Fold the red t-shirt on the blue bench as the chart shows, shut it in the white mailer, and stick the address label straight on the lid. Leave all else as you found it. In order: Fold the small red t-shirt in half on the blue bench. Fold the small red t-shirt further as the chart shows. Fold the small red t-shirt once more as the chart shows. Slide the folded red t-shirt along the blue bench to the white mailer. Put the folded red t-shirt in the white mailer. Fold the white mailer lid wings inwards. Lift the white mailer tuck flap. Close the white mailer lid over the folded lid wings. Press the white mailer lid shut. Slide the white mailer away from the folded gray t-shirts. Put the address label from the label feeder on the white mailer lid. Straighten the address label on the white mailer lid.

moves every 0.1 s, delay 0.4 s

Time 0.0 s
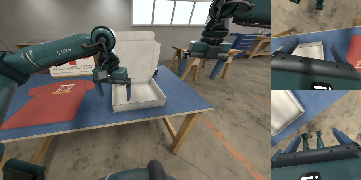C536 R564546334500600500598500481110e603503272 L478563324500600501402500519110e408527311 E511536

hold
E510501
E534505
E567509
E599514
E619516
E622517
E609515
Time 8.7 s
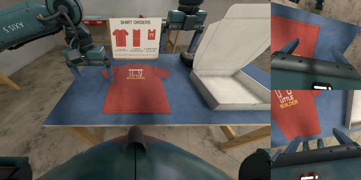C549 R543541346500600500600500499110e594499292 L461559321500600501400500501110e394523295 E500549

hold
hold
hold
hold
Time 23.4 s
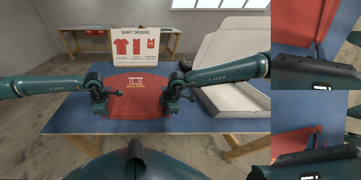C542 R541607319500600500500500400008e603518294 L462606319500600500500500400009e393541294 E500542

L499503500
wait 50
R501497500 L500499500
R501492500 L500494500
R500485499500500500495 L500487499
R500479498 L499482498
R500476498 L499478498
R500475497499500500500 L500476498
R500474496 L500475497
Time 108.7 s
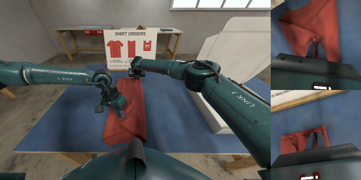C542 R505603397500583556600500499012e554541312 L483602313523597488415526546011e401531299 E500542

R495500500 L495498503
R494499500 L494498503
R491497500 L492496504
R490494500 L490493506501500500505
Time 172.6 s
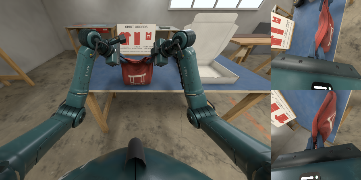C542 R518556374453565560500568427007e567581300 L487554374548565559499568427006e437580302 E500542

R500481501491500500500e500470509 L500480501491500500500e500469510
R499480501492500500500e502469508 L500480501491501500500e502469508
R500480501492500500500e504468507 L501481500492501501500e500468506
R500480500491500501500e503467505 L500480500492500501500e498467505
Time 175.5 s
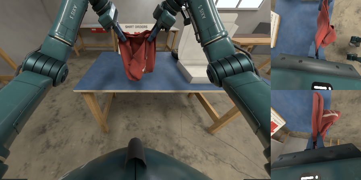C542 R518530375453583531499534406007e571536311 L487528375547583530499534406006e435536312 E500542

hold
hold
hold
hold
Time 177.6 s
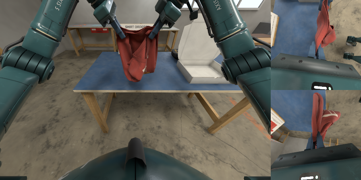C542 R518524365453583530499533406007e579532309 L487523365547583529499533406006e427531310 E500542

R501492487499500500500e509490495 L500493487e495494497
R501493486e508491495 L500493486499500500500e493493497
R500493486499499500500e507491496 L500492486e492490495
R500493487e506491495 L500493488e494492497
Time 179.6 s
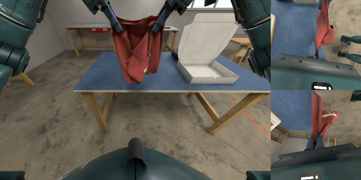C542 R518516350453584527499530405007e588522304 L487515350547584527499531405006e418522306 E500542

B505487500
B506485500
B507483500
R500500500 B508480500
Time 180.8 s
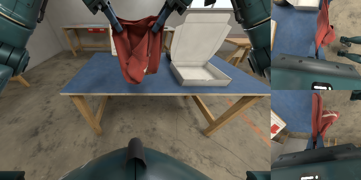C542 R518516350453584527499530405007e586522303 L487515350547584527499531405006e416522306 E500542

B515465499
B515463500
B516462500
B516462500
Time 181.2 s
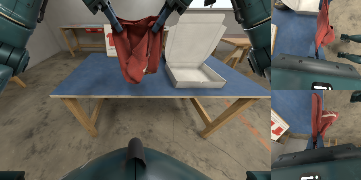C542 R518516350453584527499530405007e586522303 L487515350547584527499531405006e416522305 E500542

B516461500
L500500500 B516460500
B517460499
B517460499
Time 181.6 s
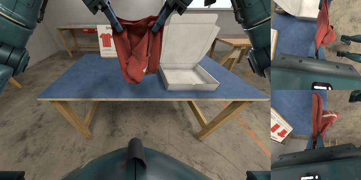C542 R518516350453584527499530405007e585522303 L487515350547584527499531405006e416522305 E500542

B517459500
B517459500
B517460499
B517460499
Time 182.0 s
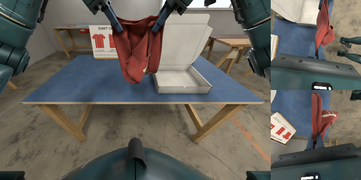C542 R518516350453584527499530405007e585522303 L487515350547584527499531405006e415522305 E500542

B516460500
B516461500
B516462500
B516463500
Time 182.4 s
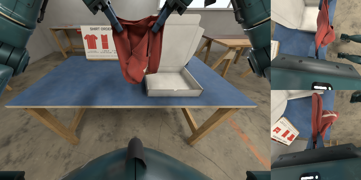C542 R518516350453584527499530405007e585522303 L487515350547584527499531405006e416522305 E500542

B515463500
B515464499
B514466499
B513468500
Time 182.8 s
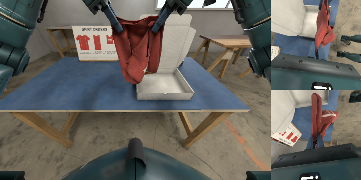C542 R518516350453584527499530405007e586522303 L487515350547584527499531405006e416522305 E500542

B513470500
B512472500
B511473500
B510475500
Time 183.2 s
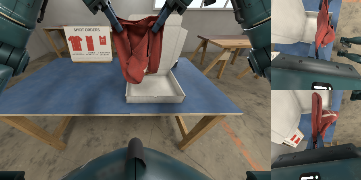C542 R518516350453584527499530405007e586522303 L487515350547584527499531405006e416522305 E500542

B510476499
B509479499
B508481500
B507483500
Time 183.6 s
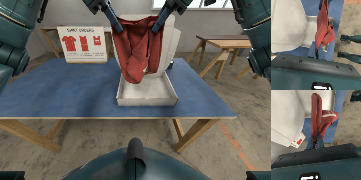C542 R518516350453584527499530405007e586522303 L487515350547584527499531405006e416522306 E500542

B506485500
B505488500
B504491500
B503493500
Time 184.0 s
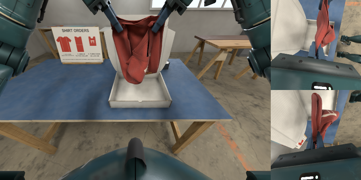C542 R518516350453584527499530405007e587522303 L487515350547584527499531405006e417522306 E500542

B502495500
hold
hold
hold
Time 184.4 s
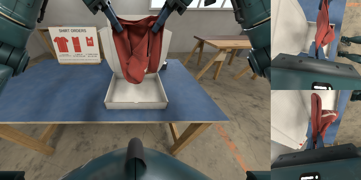C542 R518516350453584527499530405007e587522303 L487515350547584527499531405006e417522306 E500542

hold
hold
R499502497499500500500 L499502497
R499505495 L498505494499500500500e492500497
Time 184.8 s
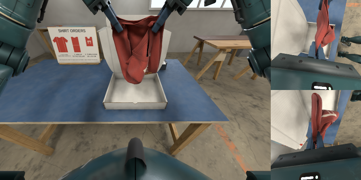C542 R518516350453584527499530405007e588522304 L487515350547584527499531405006e418522306 E500542

R498508492498500500500 L498508492498500500500e490500496
R498510491497500500500 L498509491497500500500e490501496
R498512490497499500500 L498512490497499500500
R498513490497499500500 L498513490497499500500
R499514491497500500500 L498514491497500500500
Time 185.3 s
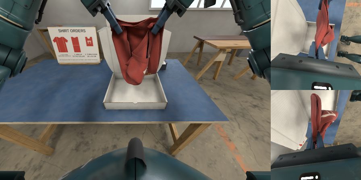C542 R518517348453584526499530404007e588523304 L486516348547584526499530405006e416523306 E500542

R499515493497500500500 L499514492496500500500
R500516494497500500500 L500515494496500500500
R500516495496500500500 L500516495497500500500
R500516496496500500500 L500517495497500500500
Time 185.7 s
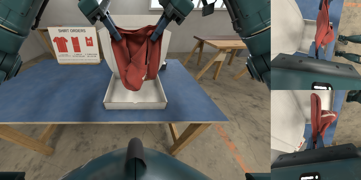C542 R517523344453585523500526403007e590526304 L485521344547585523500526403006e412524304 E500542

R500517496497500500500 L500518496497500500500
R500517496497500500500 L500517496497500500500
R500516495497500500500 L500516495497500500500
R500516494497500500500 L500516494497500500500
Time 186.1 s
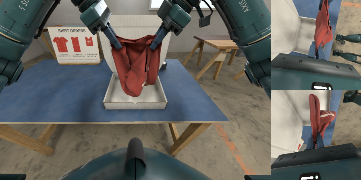C542 R517529342453586519500521402007e592530303 L485528342547586519500522402006e410529304 E500542

R501516493497500500500 L500516493497500500500
R500516492497500500500 L500516492497500500500
R500516491 L499516491
R500516491498500500500 L499515491498500500500
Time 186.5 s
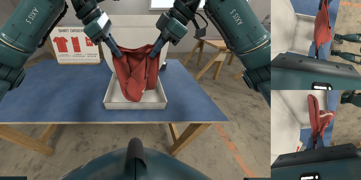C542 R517537340453587515500517401007e594535303 L485535340547587515500517401006e408533304 E500542

R500516493497499500500 L500515492497500500500
R500516495497499500500 L500516495497501500500
R500516497497500500500 L500516498498500500500
R500516500 L500516500498500500500
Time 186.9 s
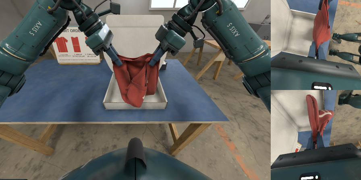C542 R517544336453587513500514401007e596539302 L485542336547587513500514401006e405537303 E500542

R500516503 L500516502
R500516505499500500500 L500517505
R500516506 L500516506499500500500
R500515508 L500514508
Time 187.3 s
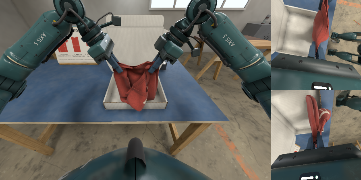C542 R517551334453588509500510400007e598543301 L485549334547588509500511401006e403541302 E500542

R501513509 L500513509
R500511510 L500512510501500500500
R500510512501500500500 L500510511502500500500
R500509513 L500509513
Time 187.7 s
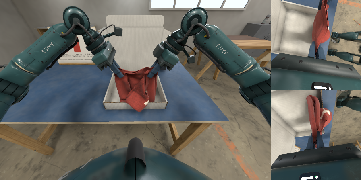C542 R517558336453588508500509400007e599547300 L485556336547588508500509400006e403545301 E500542

R500509514501500500500 L500510515501500500500
R499509515501500500500 L501509516501500500500
R500509517502500500500 L500509516
R500509517 L500508516502499500500
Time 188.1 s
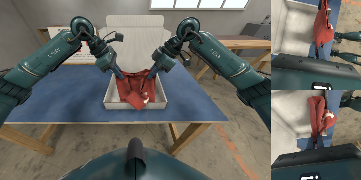C542 R517562341453588509500510400007e598549300 L485561341547588509500510401006e403548301 E500542

R500508516501500500500 L500508516
R500508516501501500500 L500509516501500500500
R500509516501501500500 L500510516501500500500
R500510515501500500500 L500510515502500500500
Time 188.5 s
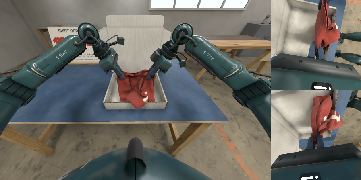C542 R517566348453588510500512401007e596551301 L485565348547588510500511401006e405549302 E500542

R500510514502500500500 L500510514
R500510513 L500510513501500500500
R500511513502500500500 L500511513502500500500
R500511513 L500511514
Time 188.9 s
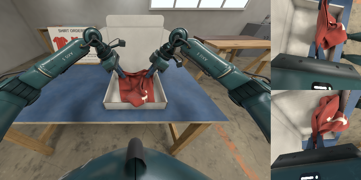C542 R517570355453587512500513401007e594552302 L485569355547588512500514401006e407550303 E500542

R500511513501500500500 L500511513501500500500
R500511513501500500500 L500511513501500500500
R500512513502500500500 L500512513502500500500
R500511513 L500512513
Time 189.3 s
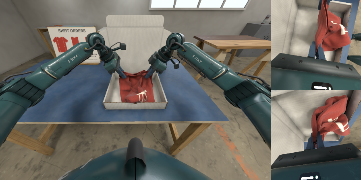C542 R517575361453587514500516401007e592553303 L485574361547587514500516401006e409552304 E500542

R500511513501500500500 L500511512502499500500
R500511513502501500500 L500511512
R500512513 L500512513502500500500
R500512513501500500500 L500511513
